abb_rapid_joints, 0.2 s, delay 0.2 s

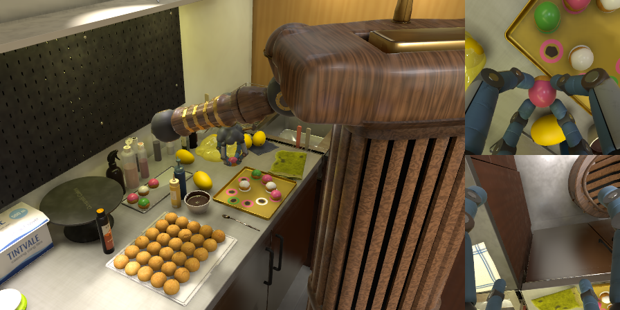R joints 89 69 -103 138 66 -97 -37, 426 -360 230, 0 0 -100, 4 100 0, 195, tips 0 -110 179, 109 0 179, 0 109 179, -109 0 179. L joints 62 67 -102 99 68 -80 91, 641 326 111, 0 -7 -100, -63 -77 5, 38, tips 0 29 178, 30 1 178, 0 -29 178, -29 0 178. Torso joints 520. Base. Camera -861 521 1035, 85 -11 -51, -13 -99 0
T_ROB_R: MoveAbsJ [88.6,68.5,-103.0,138.1,66.1,-97.5,-37.2], vmax, fine, tool0;
T_ROB_R: g_MoveTo 195.4;
T_ROB_R: Set_thumb [0.0,-109.6,178.9];
T_ROB_R: Set_index [109.4,0.0,179.0];
T_ROB_R: Set_middle [0.0,109.4,179.0];
T_ROB_R: Set_ring [-109.4,0.0,179.0];
T_ROB_L: MoveAbsJ [62.4,66.9,-102.1,99.4,67.8,-80.0,91.3], vmax, fine, tool0;
T_ROB_L: g_MoveTo 38.3;
T_ROB_L: Set_thumb [0.0,29.3,178.4];
T_ROB_L: Set_index [30.3,0.6,177.7];
T_ROB_L: Set_middle [0.5,-28.6,178.0];
T_ROB_L: Set_ring [-29.0,0.4,178.4];
Set_torso [520.4];
Set_base [0.0,0.0,0.0];

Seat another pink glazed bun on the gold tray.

T_ROB_R: MoveAbsJ [88.7,68.5,-103.0,138.1,66.2,-97.5,-37.2], vmax, fine, tool0;
T_ROB_L: MoveAbsJ [59.2,62.0,-106.0,96.9,62.5,-76.3,94.6], vmax, fine, tool0;
T_ROB_L: g_MoveTo 23.2;
T_ROB_L: Set_thumb [0.0,25.7,176.6];
T_ROB_L: Set_index [27.0,1.0,176.2];
T_ROB_L: Set_middle [0.4,-24.4,176.3];
T_ROB_L: Set_ring [-24.9,0.3,176.9];
